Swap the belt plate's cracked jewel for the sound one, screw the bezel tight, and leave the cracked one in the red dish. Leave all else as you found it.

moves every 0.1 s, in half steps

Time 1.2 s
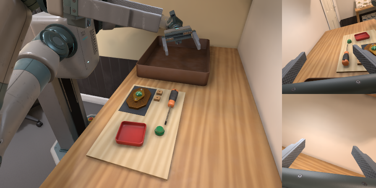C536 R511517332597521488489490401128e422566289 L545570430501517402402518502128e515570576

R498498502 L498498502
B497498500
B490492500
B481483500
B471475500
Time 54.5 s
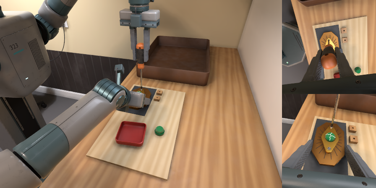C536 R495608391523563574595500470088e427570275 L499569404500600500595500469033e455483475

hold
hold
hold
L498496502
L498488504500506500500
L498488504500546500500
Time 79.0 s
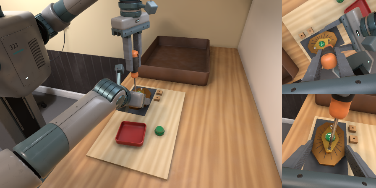C536 R495608391523563574595500470088e427570275 L493570388500600501448500415033e467501469

L498508498498354500500e477464486
L498508498498354500500
L498508498500354500500
L498508498500354500500
L500508498500354500500
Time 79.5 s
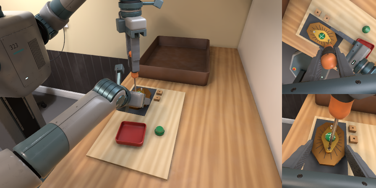C536 R495608391523563574595500470088e427570275 L493570387500600500548500412033e462493466

L500508498500354500500
L500508500500354500500
L500508500500380500500
L500508500500424500500
hold
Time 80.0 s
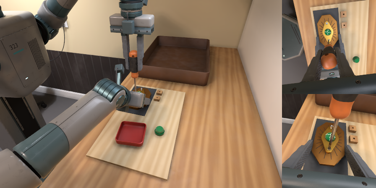C536 R495608391523563574595500470088e427570275 L494570387500600501597500475033e455486461

hold
hold
hold
L498498502
L498490502498508500500
L496488502498546500500
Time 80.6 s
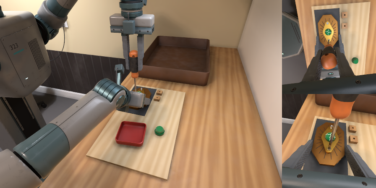C536 R495608391523563574596500470088e427570275 L494569387500600501597501475033e455485461

L496488504498590500500e521522516
L495492506498624500500
L495496506500638500500
L496496504500642500500
L496498504500644500500
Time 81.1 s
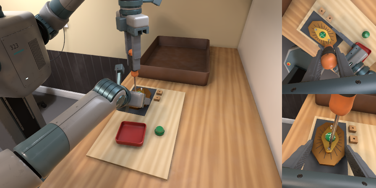C536 R495608391523563574595500470088e427570275 L493568387500600500542501409033e460491465

L497498506498644500500
L497498506498644500500
L497498508498644500500e529542513
L497498506500644500500
L499498506500644500500
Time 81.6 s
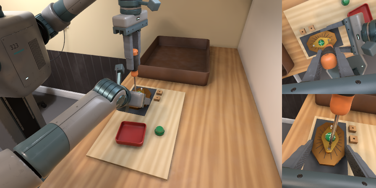C536 R495608391523563574595500470088e427570275 L493568388500600500442500418033e466500469

L500498504500644500500
L502498504500644500500
L502500504500644500500
L502498504500644500500e518538500
L502498504500644500500
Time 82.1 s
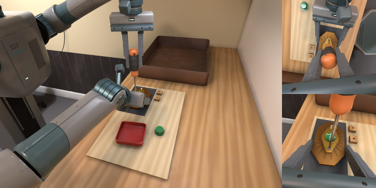C536 R495608391523563574595500470088e427570275 L494568388500600500400500508033e471508470

L502498502500644500500
L502498500500646500500
L500500500500646500500
L500498498500646500500e511532491
L500498500500644500500
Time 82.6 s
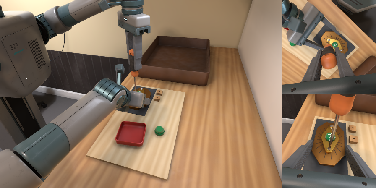C536 R495608391523563574596500470088e427570275 L495568388500600500458500591033e474515470

L500498498500644500500
L498500500500644500500
L498502500500636500500
L498506500500598500500e505514494
L498512500500546500500e498494498
